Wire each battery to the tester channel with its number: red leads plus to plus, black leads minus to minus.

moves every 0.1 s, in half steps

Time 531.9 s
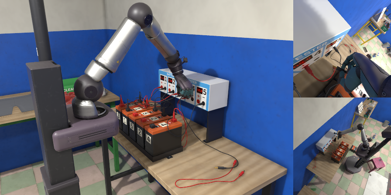C519 R547608555485596523573526437000t517536605i519555608m506545563r490542556l478542551e493502496

R492564564511562515500
R502560551509550510500
R510550537507538505500
R510534522504524502500
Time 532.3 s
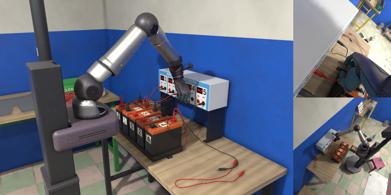C519 R547618565487594532550534420000t517536605i519555608m506545563r490542556l478542551e499511505

R509518510502514501500t503521487i505477481r500501499
hold
R503502499
hold
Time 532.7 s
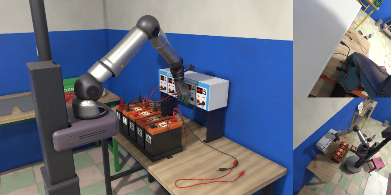C519 R548620567488594533545535417000t517536605i519555608m506545563r490543556l478542551e501514508

hold
hold
hold
hold
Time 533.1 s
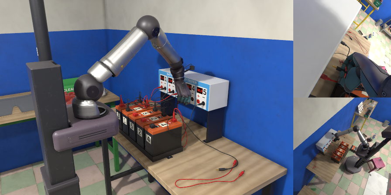C519 R548620567488594533545535417000t517536605i519555608m506545563r490543555l478542551e501514508

R500498496e507504494
hold
hold
hold
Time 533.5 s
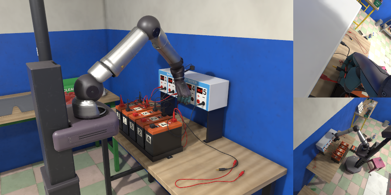C519 R548620567488594533545535417000t517536605i519555608m506545563r490543555l478542551e501514507

hold
R508496501500502500500
R519492506500504500500
R526492511501506503500
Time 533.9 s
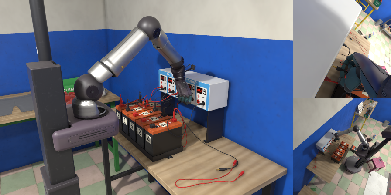C519 R550620567489594533544535417000t517536605i519555608m506545563r490543555l478542551e502515507

R529494514501506503500
R526496515
R522498514500504500500t504521488i506477480
R516498509
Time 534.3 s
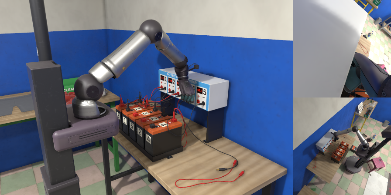C519 R554619570488594533541535416000t518536605i519555607m506545563r490543555l478542551e504518509

R509498504
hold
hold
hold
R506498502
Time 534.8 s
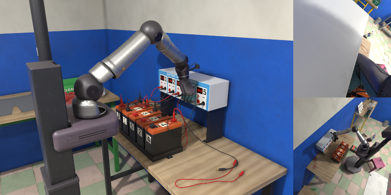C519 R555619571489594533541535416000t518535605i519555607m506545563r490543555l478542551e504519510

R514498508499504502500
R521498513498508504500
R526498515498512506500
R528498516500510506500
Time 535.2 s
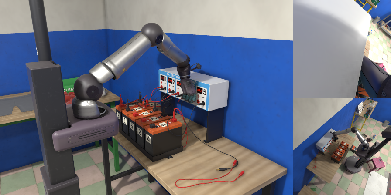C519 R556619572488594533538535415000t517536605i519555607m506545563r490543555l478542551e505522512

R526496515500508504500
R521496511
Rt505522486i505478483
R516494509500502500500
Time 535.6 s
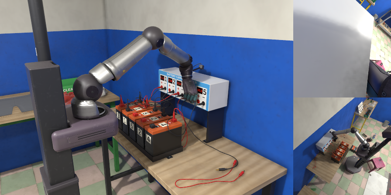C519 R558619573487594533534535413000t514536605i519555608m506545563r490543555l478542551e506526514

hold
hold
hold
R506496502t506516491i504482488
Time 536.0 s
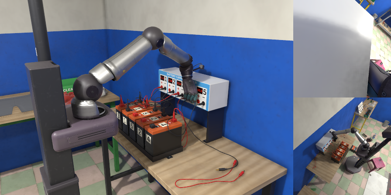C519 R559619573488594533533535412000t512537605i519556608m506545563r490543555l478542551e506526514

R499496497t502506497i501493496
R499492493500500500500t500499500i500501500
R498484490t500497501i500503500
R498472484t500495501i500504500
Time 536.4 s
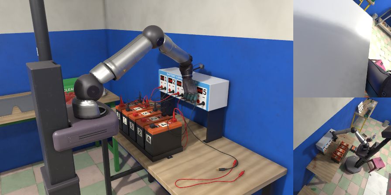C519 R559619573488594533533535412002t512535605i518558608m506545563r490543555l478542551e506524513

R496460479i500502499
R493456475t500497500e495476476
R490462476t501500499i499502500m500499502r500499502l500499501
R494474484t503501500m500499506r500499504l501498503
